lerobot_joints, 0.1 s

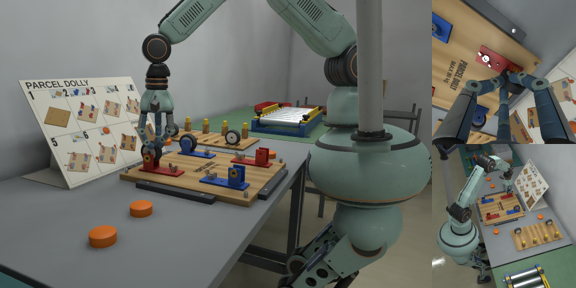R joints -36 37 91 -6 45 37, 429 325 898, 0 1 -100, 100 4 0, 13, tips 0 -7 145, 16 9 146, -15 9 146. Torso joints 273. Base. Camera -85 1037 1114, 41 -88 -24, -90 -43 2
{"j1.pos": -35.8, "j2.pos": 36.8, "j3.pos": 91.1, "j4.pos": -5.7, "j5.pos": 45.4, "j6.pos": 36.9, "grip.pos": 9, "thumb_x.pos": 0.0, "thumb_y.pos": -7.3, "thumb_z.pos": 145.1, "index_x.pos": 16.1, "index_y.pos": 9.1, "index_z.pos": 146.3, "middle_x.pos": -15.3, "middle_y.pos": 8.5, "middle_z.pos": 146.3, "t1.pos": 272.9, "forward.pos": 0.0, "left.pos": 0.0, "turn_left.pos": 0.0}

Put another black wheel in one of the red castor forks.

{"j1.pos": -35.7, "j2.pos": 37.2, "j3.pos": 91.2, "j4.pos": -5.7, "j5.pos": 44.8, "j6.pos": 37.0, "grip.pos": 0, "thumb_x.pos": 0.0, "thumb_y.pos": -6.3, "thumb_z.pos": 144.1, "index_x.pos": -1.7, "index_y.pos": 5.1, "index_z.pos": 137.4, "middle_x.pos": 1.8, "middle_y.pos": 4.6, "middle_z.pos": 137.6, "t1.pos": 272.9, "forward.pos": 0.2, "left.pos": 0.1, "turn_left.pos": 0.0}
